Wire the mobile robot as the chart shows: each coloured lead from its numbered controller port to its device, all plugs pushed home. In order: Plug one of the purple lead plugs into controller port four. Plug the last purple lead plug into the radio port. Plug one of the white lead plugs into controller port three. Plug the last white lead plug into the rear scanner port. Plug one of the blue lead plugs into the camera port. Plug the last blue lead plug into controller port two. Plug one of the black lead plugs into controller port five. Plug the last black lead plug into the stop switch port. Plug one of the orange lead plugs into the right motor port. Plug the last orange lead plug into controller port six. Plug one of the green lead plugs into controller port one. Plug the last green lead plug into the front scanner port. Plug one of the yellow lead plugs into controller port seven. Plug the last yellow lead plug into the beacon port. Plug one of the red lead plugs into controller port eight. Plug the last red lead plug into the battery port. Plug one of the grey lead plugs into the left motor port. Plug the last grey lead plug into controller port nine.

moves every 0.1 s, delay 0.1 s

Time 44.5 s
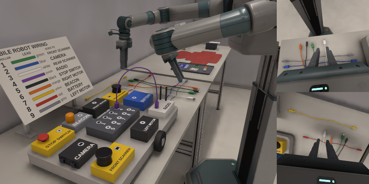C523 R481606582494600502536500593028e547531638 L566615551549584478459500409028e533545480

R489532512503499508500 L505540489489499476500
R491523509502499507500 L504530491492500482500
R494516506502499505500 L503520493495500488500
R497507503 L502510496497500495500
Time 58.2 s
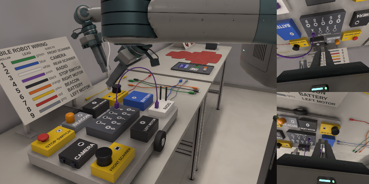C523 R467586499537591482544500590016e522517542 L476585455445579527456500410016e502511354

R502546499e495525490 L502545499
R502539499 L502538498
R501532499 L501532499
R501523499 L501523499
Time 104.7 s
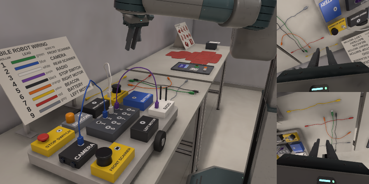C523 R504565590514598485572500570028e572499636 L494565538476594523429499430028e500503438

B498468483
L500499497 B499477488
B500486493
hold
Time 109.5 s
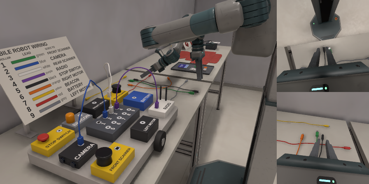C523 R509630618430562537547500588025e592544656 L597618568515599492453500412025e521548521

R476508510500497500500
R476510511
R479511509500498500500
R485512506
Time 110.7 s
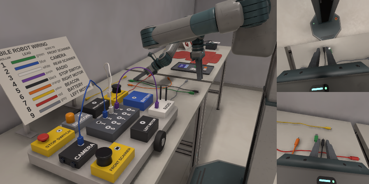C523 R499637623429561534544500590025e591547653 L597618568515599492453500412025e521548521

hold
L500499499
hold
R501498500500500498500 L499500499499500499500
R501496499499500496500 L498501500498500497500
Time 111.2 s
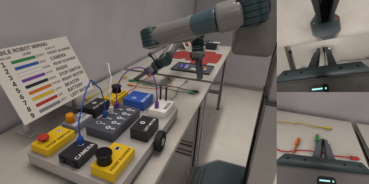C523 R499637623429562534544500590013e591547653 L597618568515599492453500412025e521548520

R502493499497500492500 L496503501497500495500
R502488498494500488500 L495504502496500492500
R503486498492500484500 L493505503495500489500
R505486497491500481500 L491506504494500487500
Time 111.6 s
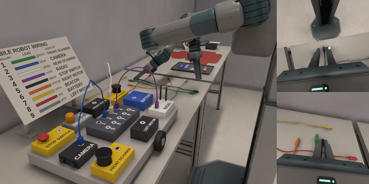C523 R499635623435569532544500590013e590543654 L596620569521597488453500412025e521549519

R506488496490500479500 L490507504493500485500
R506490496490500479500e484462493 L490507504492500484500
R506492496489500479500e484467491 L491507504491499484500
R506492496489500479500e486474490 L491507504491500484500e504514496
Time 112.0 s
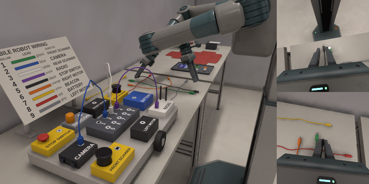C523 R501632622453585523544499590013e587530654 L592622570538590480453500412025e520554514

R506492496489500479500 L491507504491500483500e507515499
R506493495490500479500 L491507505491500483500
R506493496490500479500 L491507505491499483500
R506494495490500479500 L491508504491500484500
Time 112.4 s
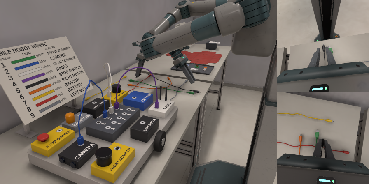C523 R503630622476596512544499590013e583522652 L589625572555578471453500412025e522559513

R506494495489500479500 L491508504492500484500
R507494495489500479500 L491508505492500484500
R506494495490500481500 L492506504492500485500
R506494495492500483500 L493505503493500486500
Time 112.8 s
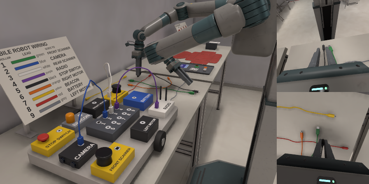C523 R504628621500600500544500590013e579525646 L585628574569563464453500412025e527565516

R505495496494500487500 L495504502495500490500
R504496496496500491500 L497503501496500493500
hold
L500500499
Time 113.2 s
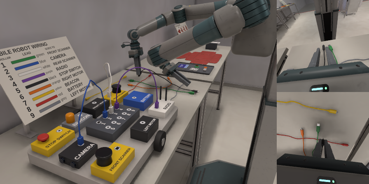C523 R505627619515599493544500590013e574529640 L583629575576551460453500412025e532569520

hold
hold
hold
L506502495
L513505491
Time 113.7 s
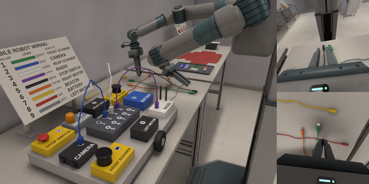C523 R506627619515599493544500590013e574529639 L583629575576551460453500412025e532570521

L521509486501501501500
L524512483
L522515485e502510492
L516516489
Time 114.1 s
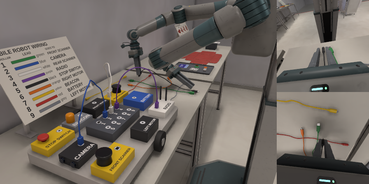C523 R506627619515599493544500590013e574529639 L590633571575552459452500412025e533572518

L509513494
L504509497
hold
hold
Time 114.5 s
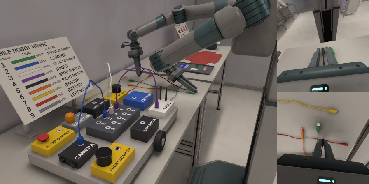C523 R505627619515599493544500590013e574529639 L593637569575552459452500412025e533575516

hold
L500499499500500500475
hold
hold
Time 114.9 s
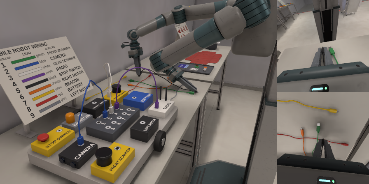C523 R506627619515599493544500590013e574529639 L593637569575552459452500412013e534575516

hold
L501499498500500501500
R501498498500501499500 L499497498501501502500
R501496497499502499500 L497493498502502504500
R502494494499505498500 L492485498504505507500
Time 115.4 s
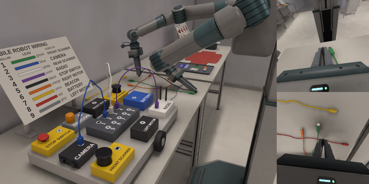C523 R506627619516598492544500590013e574529639 L592637569574553459452500412013e533575516

R503491491498507497500 L487478497506507510500
R503488486498509496500 L481472494509509513500
R503484480497510495500e492496489 L474469490510510515500
R502480471497510495500e490493487 L467468482511510515500
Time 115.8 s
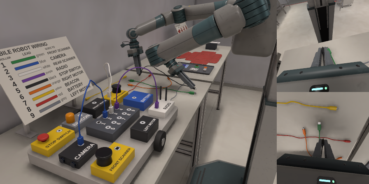C523 R506624616519598489551500586013e573529638 L588630568564564458445500417013e528568516

R502476463497510495500e489490486 L460468476511509515500
R502474456497509495500 L455469469511509514500
R501471453496508495500 L451470466511508514500
R501470451496508495500 L450471465511508513500
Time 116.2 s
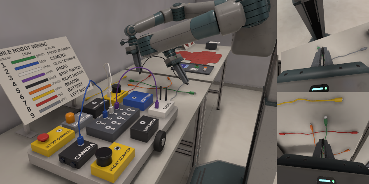C523 R506617604522596483561500579013e571525635 L574620560546580462436500423013e518555508

R501470450496508495500 L449471465512508513500e473461452
R501470450496508496500 L450471465512508513500e476461448
R501470450496508496500 L450470464512508513500
R501470451496508496500e489490481 L450470464512508512500
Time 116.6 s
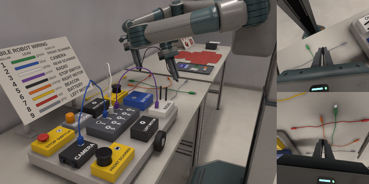C523 R506607588526594477568500573013e568522631 L557610548530591471430501429013e508542491

R501471451496508496500e489490480 L450471464512508512500
R501471451495508496500e489490480 L450471465513508512500
R500470451495508496500 L450471465513508511500
R501470451495508496500 L449471465513508511500
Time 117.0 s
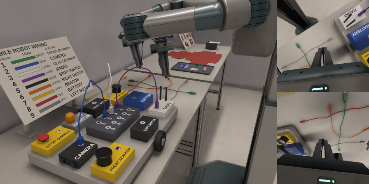C523 R506597571527591470574500567013e565517626 L539601536515598483423501436013e504531470

R501470451495508497500 L450471465513508511500
R501471452495509497500 L451472466513508510500
R502472454495510497500e494491485 L453472468514509510500
R502475458496513497500 L456475470513512508500
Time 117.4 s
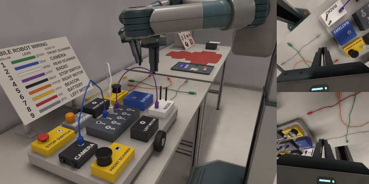C523 R506587553528588461582500558013e562514619 L520590523501600500417501445013e507522439

R502478461496516498500 L459477473511515507500
R502481465497519498500 L462480475510519506500
R502483468496522499500 L464482478509521505500
R502484469497523499500e505487508 L466483479509522504500
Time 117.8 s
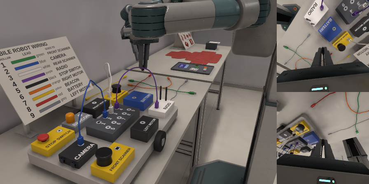C523 R506580540521586454592499540013e562510619 L506583514495599514407501463013e515519420

R502485469496523499500e504487507 L466483479509522503500
R502485468497523499500 L467483478509522502500
R501485469497523500500 L466483478509523502500
R501486469497523500500 L467483478509523502500
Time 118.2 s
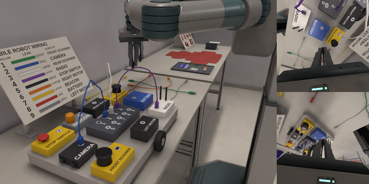C523 R506576531510584447599499517013e563506621 L496579507497597524401501485013e520518411

R501485469497523500500e503476497 L466483479509523502500
R502485469497524500500e502471492 L467483479509522501500e507498491
R502484469497524501500e501465486 L467483479509522500500e502498497
R502485469497523501500e502459481 L467483479509523499500
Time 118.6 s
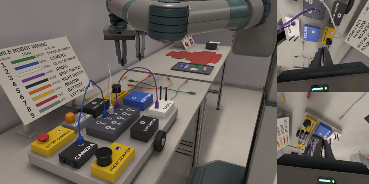C523 R506572520494583444599499489013e564497621 L484573500504594534401501511013e525518405

R502485469497523501500e502455473 L467483479509523498500
R502485468497523501500e503448462 L467483479509523498500
R502485469497523501500e506442452 L467483479508522498500
R503486471497521501500 L469484481507521498500
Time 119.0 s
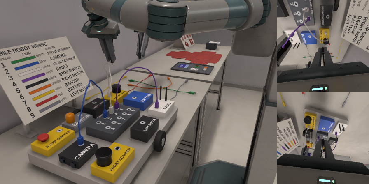C523 R506566508476581446592500460013e566476608 L471567491519589541409501540013e523518408

R503488475498519501500 L473486483506518497500
R503490482498515501500 L481489488504514498500
R502493488499510501500 L488492492503510499500
hold
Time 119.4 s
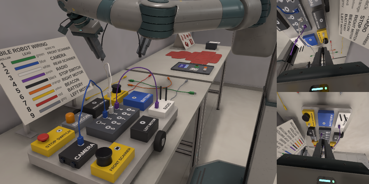C523 R506563501466579449583500444013e570461593 L463564487529586543417500555013e518518414

L499497499
R502499501500501500500 L501498501
R502499501
hold
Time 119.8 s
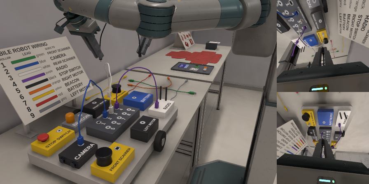C523 R506563500464579450581500442013e572456586 L462563486530585543419500558013e517517417

hold
hold
hold
R503499502 L502498502
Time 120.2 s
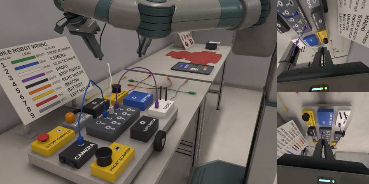C523 R506563500464579450581500442013e572456586 L462563486530585543418500558013e517517417

hold
R503499502 L502498502
hold
hold
hold
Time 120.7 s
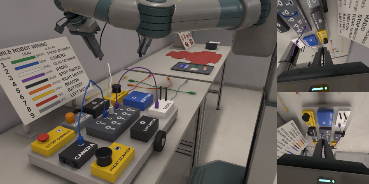C523 R507563500464579450581500442013e572456586 L462563486530585543419500558013e517517417

B500502499
B498506498
L502499500 B496513496
B494521494
B492529491
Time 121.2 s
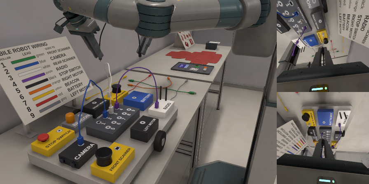C523 R506563499464579450581499441013e572456584 L462563486530586542419500558013e516517415

B490536489
B488541487
B487546486
B486551485
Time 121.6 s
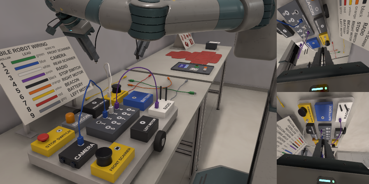C523 R503563488463579451579500439013e571456572 L458563476531585542421500561013e510517404

B485555483
B484558482
B484560482
B484562481
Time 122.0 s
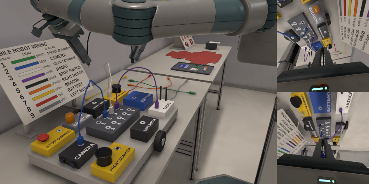C523 R497563470460579453576500435013e569456547 L452563460534585540424500565013e498517384

B483562481
B483562481
B484560482
B485557483
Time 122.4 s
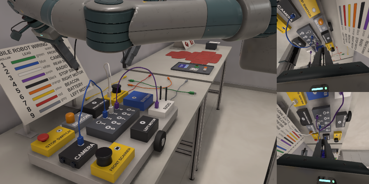C523 R489563452458579456572500430013e566456525 L444563445536585538428500569013e486517366

B485554484
B486550484
B488545486
B489540488
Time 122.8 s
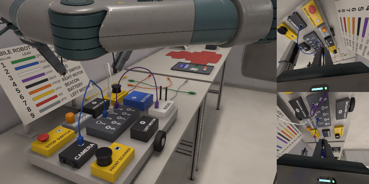C523 R483563439456579458569500427013e564456512 L437563433537585536431500572013e477517355

B491534490
B492527491
B494519494
B496512496
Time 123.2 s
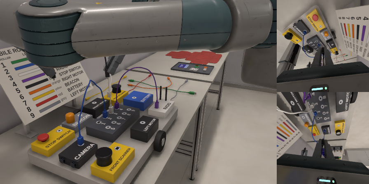C523 R478563429454579459566500425013e561456499 L432563425539585535433500574013e470517346

hold
hold
hold
hold
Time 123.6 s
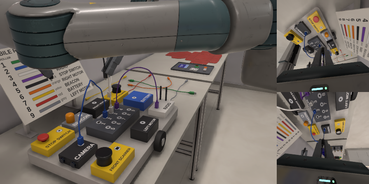C523 R477563428454579459566500425013e560456497 L431563424539585535434500575013e468517344

hold
hold
hold
hold
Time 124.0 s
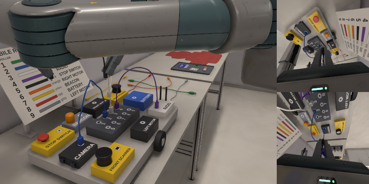C523 R477563427454579459566500425013e560456496 L431563424539585535434500575013e468517344

hold
hold
Re497508507
R502499499e496513513
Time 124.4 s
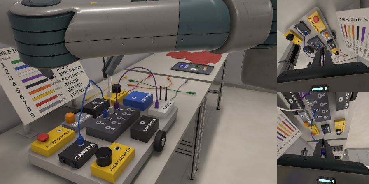C523 R477563427454579459566500425013e560456497 L431563424539585535434500575013e468517344

Re495519520
Re494524526
Re494529529
Re494532531
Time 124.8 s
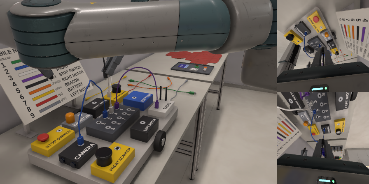C523 R477563427454579460566500425013e559461504 L431563424539585535434500575013e468517344

Re493538532 L502499500
Re493541532
Re493545530
Re494547528
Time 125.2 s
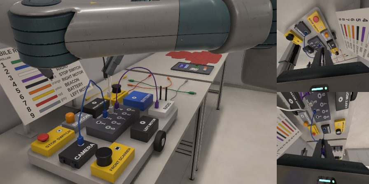C523 R477563427454579460566500425013e558470511 L431563424539585535434500575013e468517344

R502499500e494549525
Re494550521
R502503500e495544516 L502502500
R502509500e495537510 L502508500
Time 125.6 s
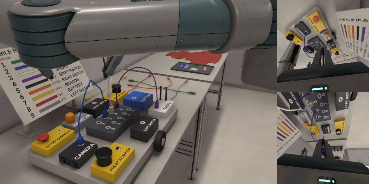C523 R477563427454579460566500425013e556484520 L431563424539585535434500575013e468517344

R501520500 L502521500
R501531500 L501533501
R501544500500500501500 L501546502
R501552501 L501554502
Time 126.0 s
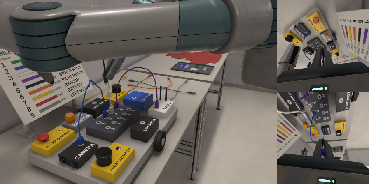C523 R477569427454579459566500425013e555495523 L431569424539585535434500575013e468520343

R501556501499501501500 L502558502
R502555501e495542498 L502558502499501501500e500522509
R502551500e495539497 L502554501
R503546500500500501500 L501548501
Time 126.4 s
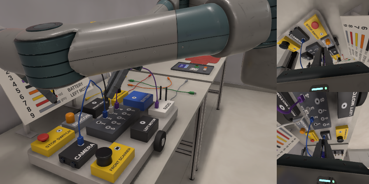C523 R477589428453578459565499424013e553512523 L431591425539585534434500575013e469529345

R502540500 L501542500
R502534500 L502535500
R502525500 L502526500
R502516500 L502517500
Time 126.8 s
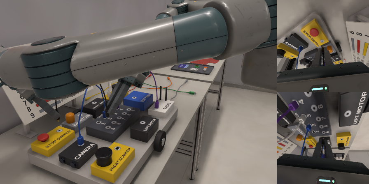C523 R477602428453578459566500425013e553521522 L431604425539586534435500576013e469534347

R502508500 L501508500
R502503500
L502500500
hold
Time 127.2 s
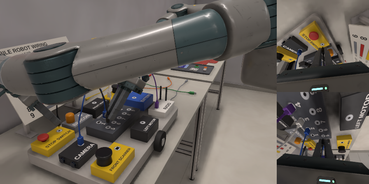C523 R477606427453578459566500424013e553524522 L431609425539586534435500576013e469536347

hold
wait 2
R501501500 L501500500
R501503500 L501502499
R501506500 L501505499
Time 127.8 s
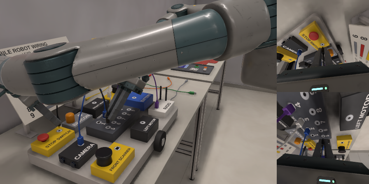C523 R477607427453578459566500424013e553525522 L431609425539586534435500576013e469536347

R501507500e498503496 L501507499501499499500
R501508500 L501507500
R501508500 L501507500
R502506500 L502506500
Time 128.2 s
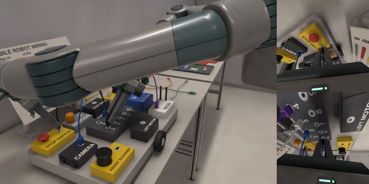C523 R476609427453578459566500425013e552526521 L430612424540585535434500575013e469537348

R502505500 L502505500
hold
hold
hold
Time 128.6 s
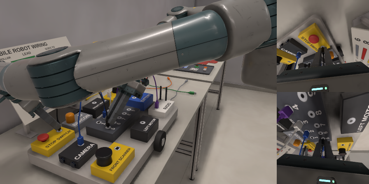C523 R476610427452578459565500424013e553527521 L430613424539585535434500575013e469538348

R502506500 L502505500
R502508500 L502507500
R502511500 L502510500499500501500
R502513500 L502511500
L502511500
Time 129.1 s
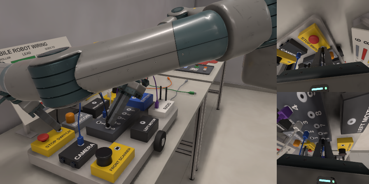C523 R476611427452577459565501424013e553529521 L430613424539585535434499575013e470539349

hold
hold
hold
R502503500501500499500 L502502500500500500500
R502500500500500500512 L502499500500500500512
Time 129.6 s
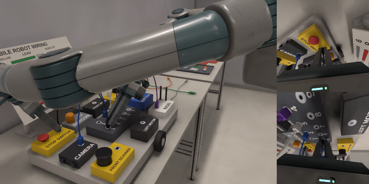C523 R476612427451577458565500424013e553530522 L430615424539585535434500575013e470539349

R502499500 L502498500
hold
hold
R504496500
